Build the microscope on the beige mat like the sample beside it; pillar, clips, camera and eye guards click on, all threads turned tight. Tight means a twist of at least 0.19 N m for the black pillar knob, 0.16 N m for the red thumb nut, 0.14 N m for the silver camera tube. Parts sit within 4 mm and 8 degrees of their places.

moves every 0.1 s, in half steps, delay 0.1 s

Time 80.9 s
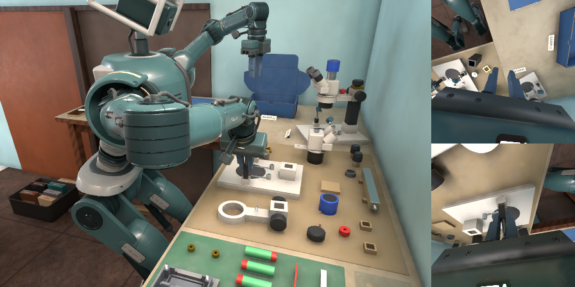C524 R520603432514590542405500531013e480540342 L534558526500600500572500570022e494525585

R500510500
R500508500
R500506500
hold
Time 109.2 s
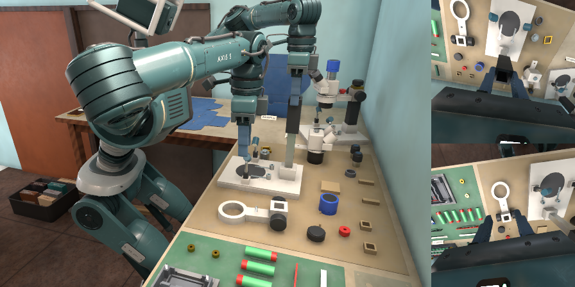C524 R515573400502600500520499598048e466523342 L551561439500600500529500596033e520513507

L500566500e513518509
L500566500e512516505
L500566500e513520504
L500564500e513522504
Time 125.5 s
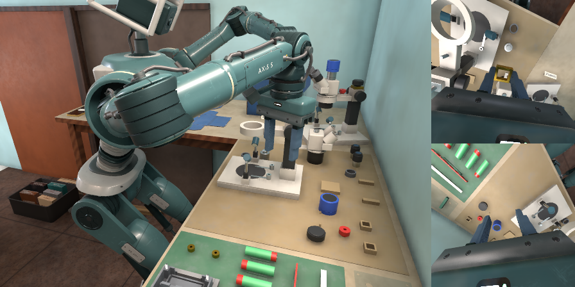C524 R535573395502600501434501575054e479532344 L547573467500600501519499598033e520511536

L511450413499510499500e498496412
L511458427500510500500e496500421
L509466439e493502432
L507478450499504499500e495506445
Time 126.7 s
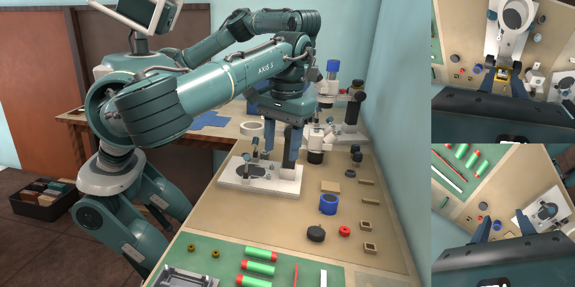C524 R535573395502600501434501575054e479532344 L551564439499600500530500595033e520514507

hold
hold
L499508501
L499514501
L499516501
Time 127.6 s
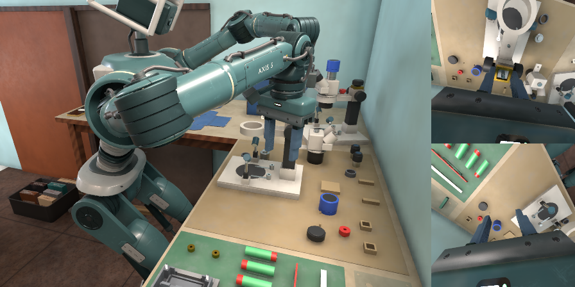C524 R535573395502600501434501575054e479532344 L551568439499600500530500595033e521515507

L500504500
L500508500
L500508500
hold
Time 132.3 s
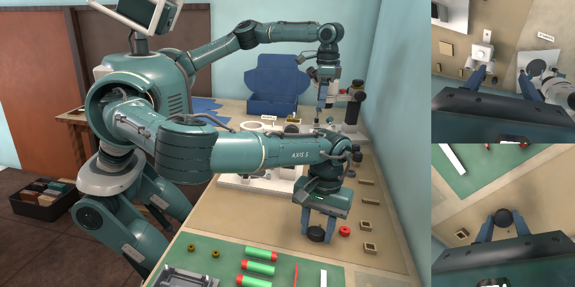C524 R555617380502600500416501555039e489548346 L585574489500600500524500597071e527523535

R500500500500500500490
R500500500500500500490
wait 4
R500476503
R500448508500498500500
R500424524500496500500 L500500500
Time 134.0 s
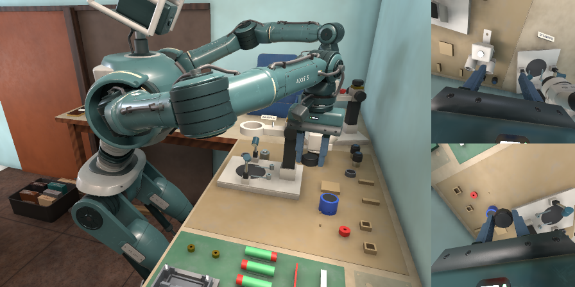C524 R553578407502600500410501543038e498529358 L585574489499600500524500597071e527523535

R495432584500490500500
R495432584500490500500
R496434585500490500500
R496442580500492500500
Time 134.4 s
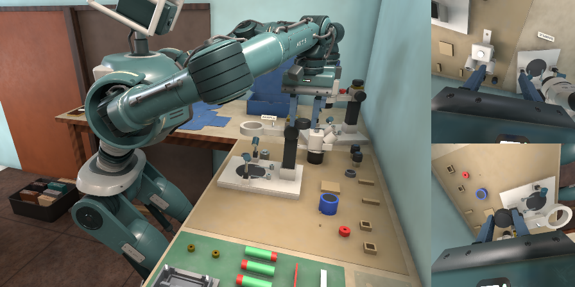C524 R552563426501600500406501535038e504521371 L585574489499600500524500597071e527523535

R497456570500494500500e517470556
R498486547
R500514527503498500500
R501522511
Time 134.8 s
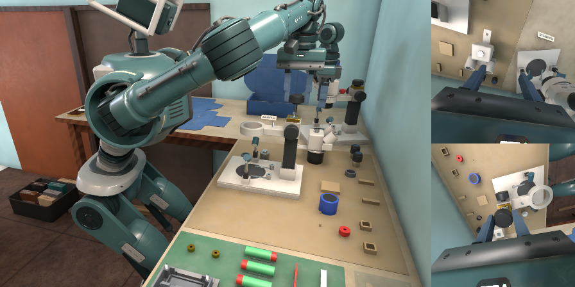C524 R551557439501600500405501532038e507518379 L585574489500600500524500597071e527523535

R500516503
R500510500
R500508500
hold
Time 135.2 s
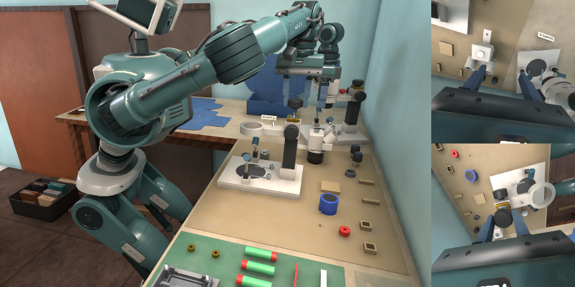C524 R551560439501600501405501531038e507519378 L585574489500600500524500597071e527523535

hold
hold
R500504497
R498510496497500500500
R500512497
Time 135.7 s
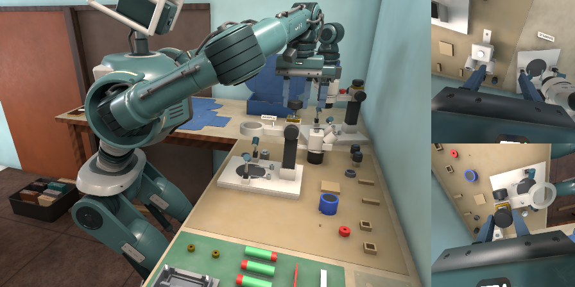C524 R551561439501600501405501531038e507519378 L585574489500600500524500597071e527523535

R500512500
R500512500
R499510499
hold
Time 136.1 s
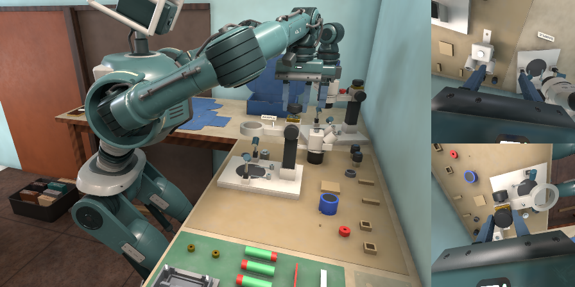C524 R551563439501600500405501531038e508520378 L585574489500600500524500597071e527523535

hold
hold
R501504499
R501506499
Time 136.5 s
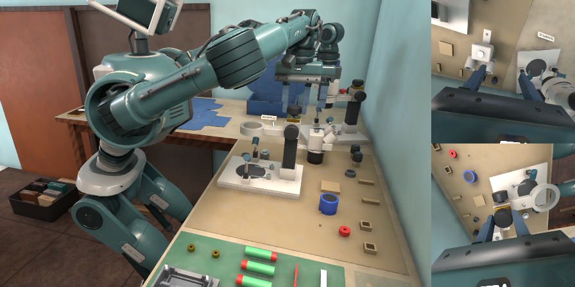C524 R551564439501600500405501531038e508521377 L585574489500600500524500597071e527523535

hold
R500502497
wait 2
R500500497500544500500e493488502
R500500497500590500500
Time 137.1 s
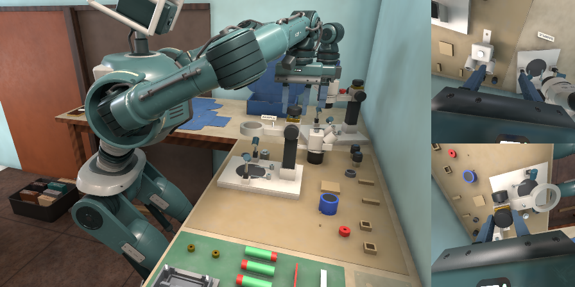C524 R551565439501600500406501535038e508520378 L585574489500600500524500597071e527523535

R501500499500606500500
R501500499499606499500e489476506
R501500499499608499500
R501500499499608499500e486474506
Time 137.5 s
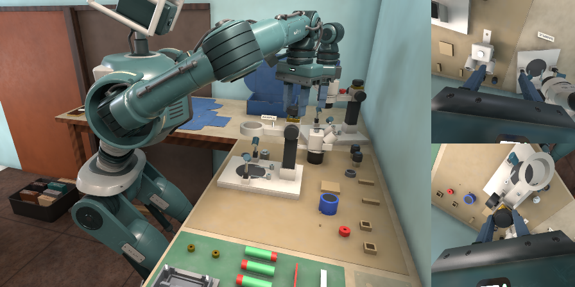C524 R551565439500600500457500590038e506516379 L585574489500600500524500597071e527523535

R501500499499608499500
R501500499499608499500
R501500499499608499500e485474511
R501500499499606499500
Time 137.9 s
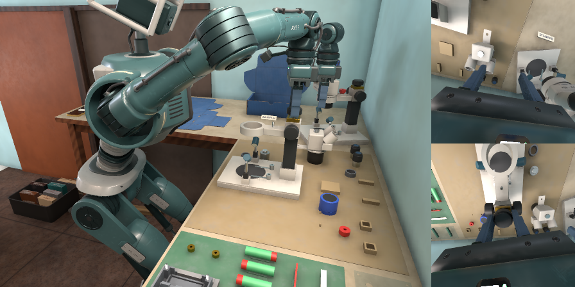C524 R551565440500600501534499594038e503511380 L585574489500600500524500597071e527523535

R503500497499608499500e485472514
R503500497499608499500
R501500496499606499500
R501500496497608500500e483472519
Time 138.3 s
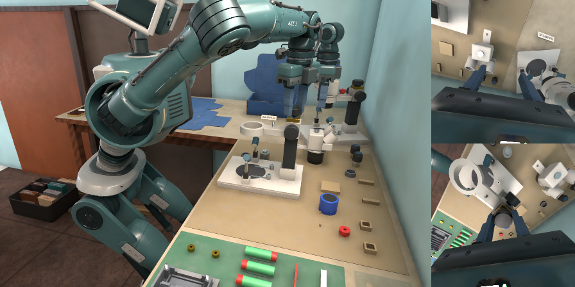C524 R551565440501600501591499542038e500506383 L585574489500600500524500597071e527523535

R501500496497608500500
R501500496497600500500
R501500496497564500500e488480516
hold
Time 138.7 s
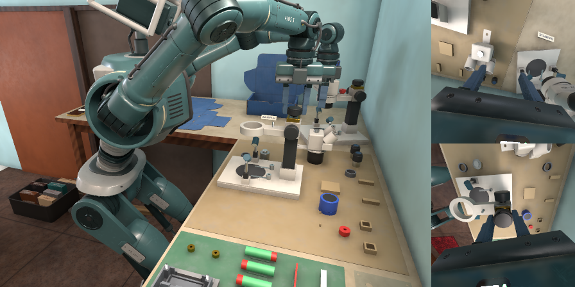C524 R551565440501600501597499477038e498502386 L585574489499600500524500597071e527523535

hold
hold
R500500497497502500510
R500500497497502500507
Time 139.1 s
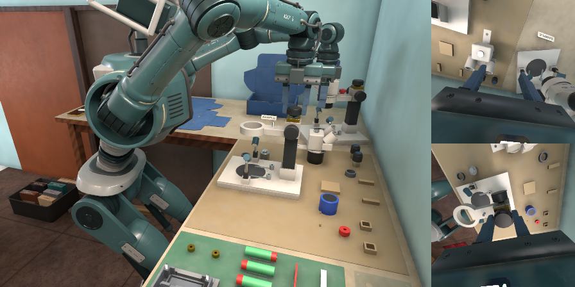C524 R551565440501600500594499466041e497500387 L585574489500600500524500597071e527523535

R500498497
R500498500500500500500
R500500500500474500500
R500500500500426500500
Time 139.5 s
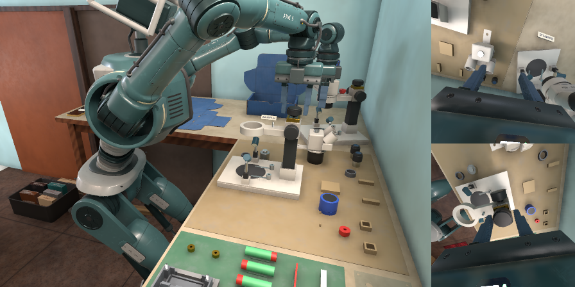C524 R551565439501600500596499473045e497501386 L585574489500600500524500597071e527523535

R500500500500394500500e514526481
R500502500500384500500
R500500500499380501500e516528482
R499500499500382503500
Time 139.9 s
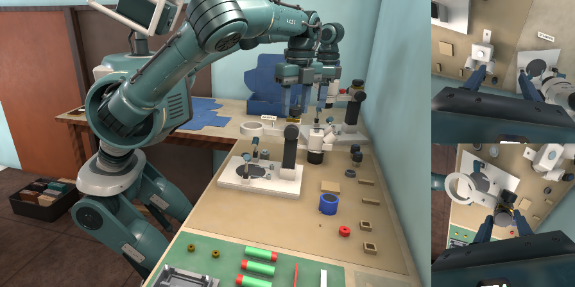C524 R551565439501600500590499543045e500506383 L585574489499600500524500597071e527523535

R500500500501382501500e515526486
R500502500500380500500
R500500500500380500500e514524491
R500500500500382500500
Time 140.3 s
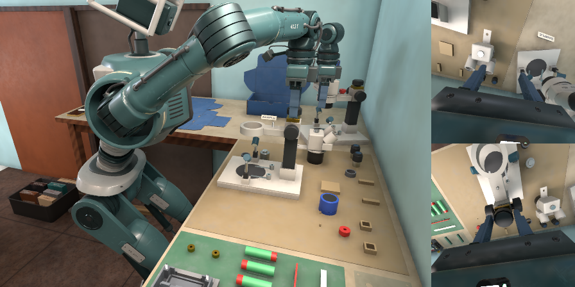C524 R551565439501600500512500599045e504513379 L585574489500600500524500597071e527523535

R500500500500382500500e512522492
R500502500499382501500
R500500500499380501500e511522497
R500500500500382500500
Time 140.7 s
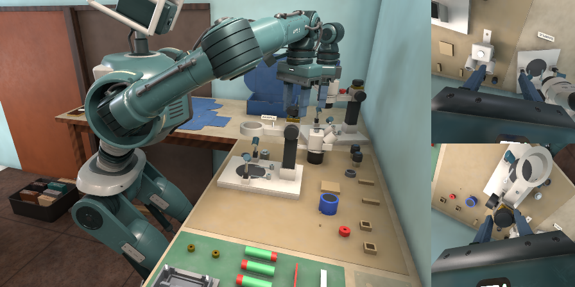C524 R551565439501600500431501572045e507518378 L585574489500600500524500597071e527523535

R500500500500384500500e510520495
R500502500499380501500
R500502500499382501500e510520498
R500500500501382501500
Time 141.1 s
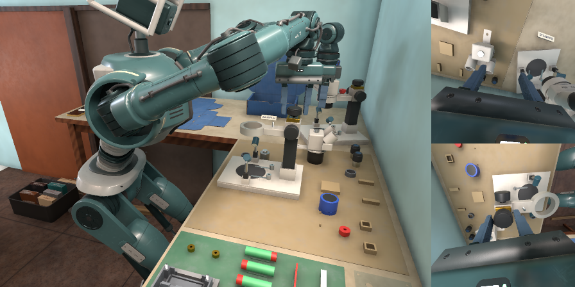C524 R551565439501600500400501492045e509523377 L585574489500600500524500597071e527523535

R500498500501382501500e507518498
R501500499500380500500
R500500500500380500500e507516501
R500502500500382500500
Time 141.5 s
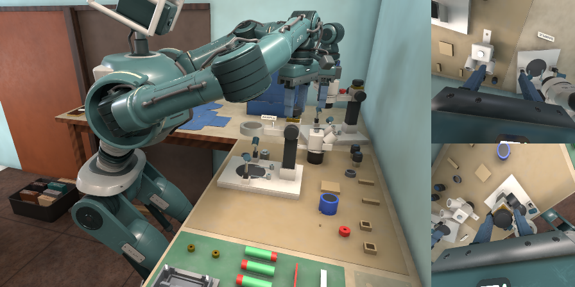C524 R551565439501600500434501425045e510526377 L585574489499600500524500597071e527523535

R500500500500382500500e507514501
R500500500499382501500
R500500500500382500500e500494503
R500502500501382501500
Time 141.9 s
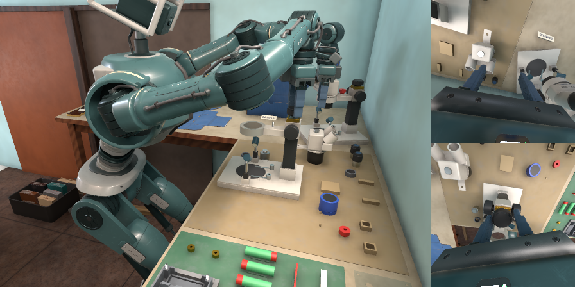C524 R551565439501600500517500401045e512530377 L585574489500600500524500597071e527523535

R500498500500408500460e500500500
R500500500500456500460
R499500501500488500460
R501500499500500500463
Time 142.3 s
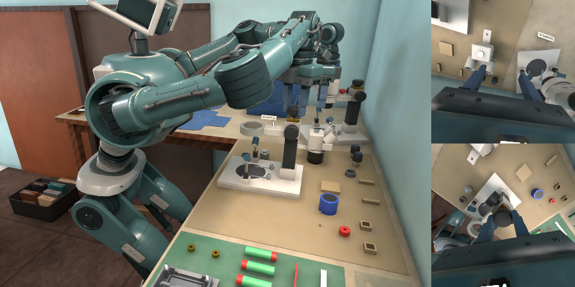C524 R551565439501600500564499424037e512529377 L585574489500600500524500597071e527523535

hold
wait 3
R501500499500550500500
R501500499500600500500
R501500499500618500500e493480502
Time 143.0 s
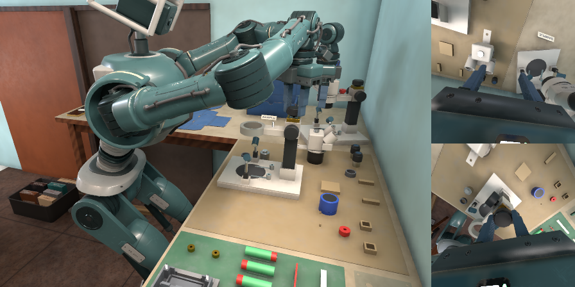C524 R551565439501600500553500415036e512529377 L585574489500600500524500597071e527523535

R503500497500620500500
R503500497499620499500e490480499
R503500497499620499500
R501500496499620499500e489478501
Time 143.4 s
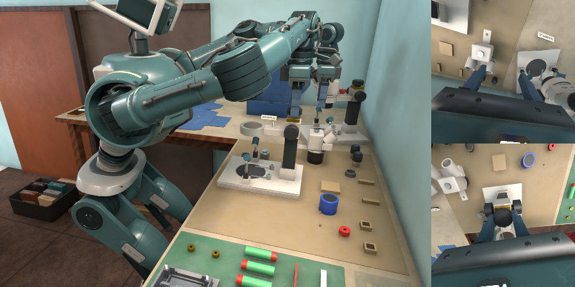C524 R551565440501600500469501405036e510525377 L585574489500600500524500597071e527523535

R501500496499620499500
R501500496499622499500e487474502
R501500496499622499500
R501500496499622499500
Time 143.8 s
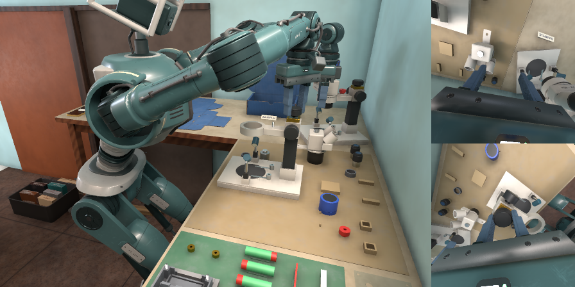C524 R551565440501600501404501474036e507520378 L585574489500600500524500597071e527523535

R501500496499620499500e488476505
R501500496497620500500
R500500494497622500500e486472509
R500500494497622500500
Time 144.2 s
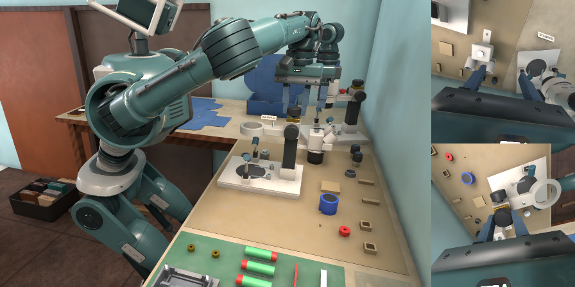C524 R551565440501600501412500548036e506516378 L585574489499600500524500597071e527523535

R500500494497622500500e485470511
R498500496497622500500
R498500496497622500500e484470515
R498500496497620500500
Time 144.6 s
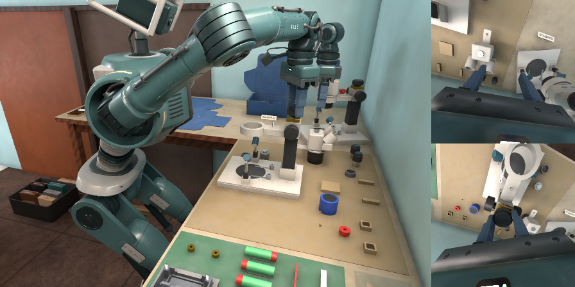C524 R551565440501600501494499600036e502509381 L585574489500600500524500597071e527523535

R498500496499620501500e484470518
R498500496499620501500
R500500497499620501500
R500500497499620501500e492486512
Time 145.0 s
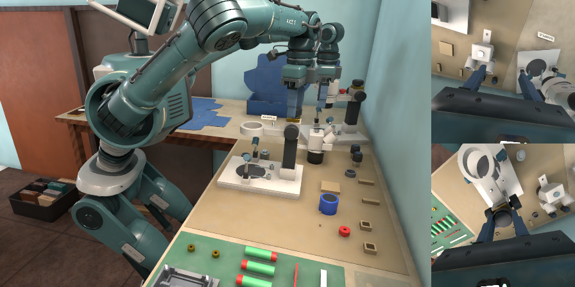C524 R551565439501600501574499568036e499504384 L585574489500600500524500597071e527523535

R500500497499620501500e499498504
R500500497499622501500
R500500497500612500500
R500500497500572500500
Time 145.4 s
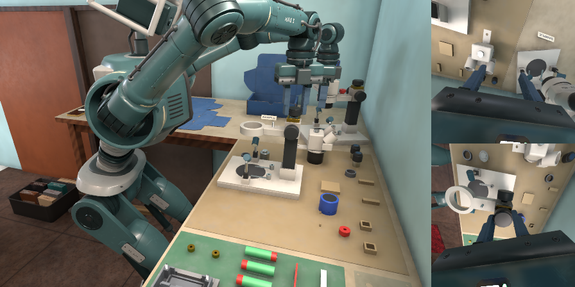C524 R551565439501600500600499497036e498503385 L585574489499600500524500597071e527523535

hold
hold
hold
R501500499499502501510
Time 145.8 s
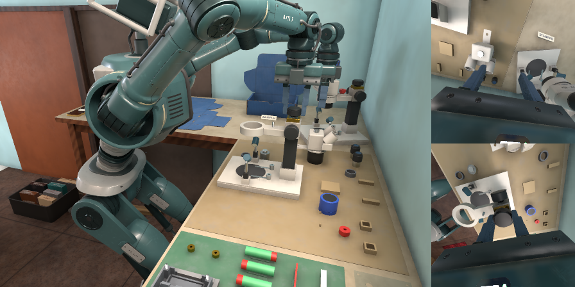C524 R551565439501600500594499467036e497501387 L585574489500600500524500597071e527523535

R501500499499502501509
hold
hold
R500500500500474500500
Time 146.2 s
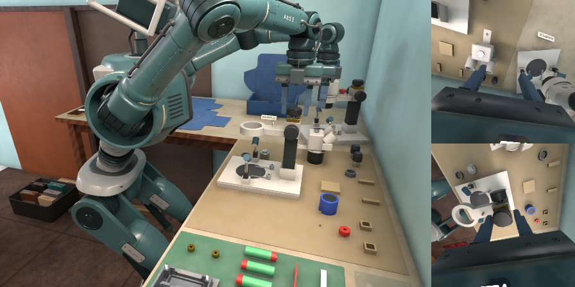C524 R551565439501600500594499466045e497501387 L585574489500600500524500597071e527523535

R500500500500426500500
R499500499500394500500e514524481
R500502500500384500500
R500500500500382500500e516526482
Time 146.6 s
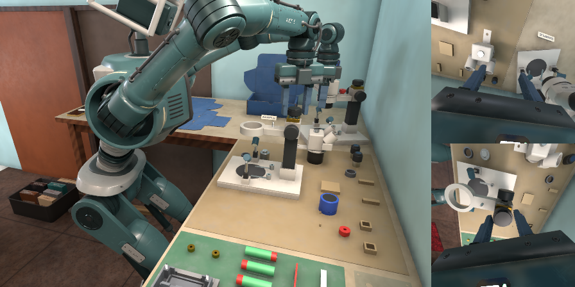C524 R551565439502600500594499533045e500506383 L585574489500600500524500597071e527523535

R500500500500382503500
R500500500500380503500e515526486
R500502500500382500500
R500500500500382500500e512524489
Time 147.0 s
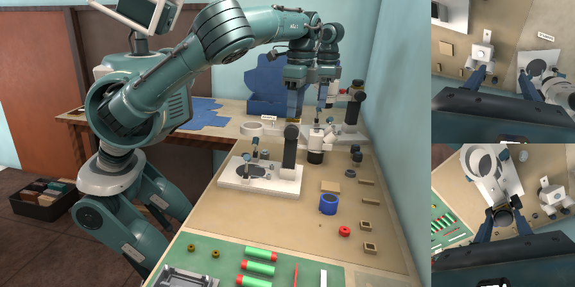C524 R551565439501600500534500594045e503512380 L585574489500600500524500597071e527523535

R500500500500380500500
R500500500500382500500e512522492
R500500500499382501500
R500500500499380501500e511522497
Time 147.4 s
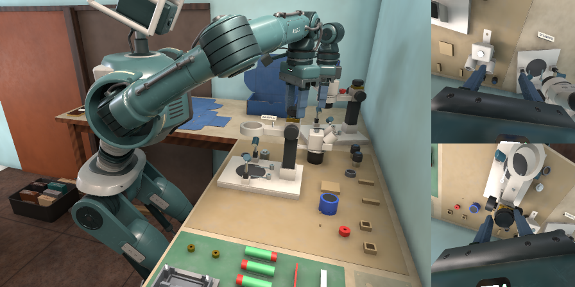C524 R551565439501600500459501591045e505516378 L585574489500600500524500597071e527523535

R500502500501380501500
R500500500501382501500e510520495
R500500500500382500500
R499500501500380500500
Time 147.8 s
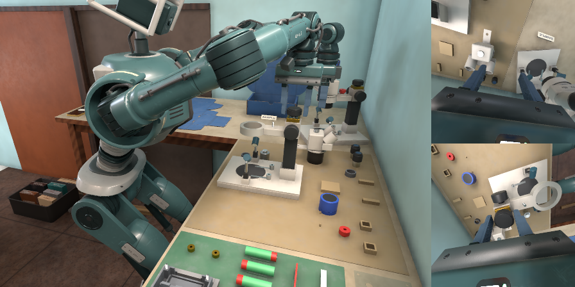C524 R551565439501600500403501526045e508521377 L585574489500600500524500597071e527523535

R500500500499382501500e508520500
R500500500500382500500
R500500500500382500500e506514500
R500500500500382500500
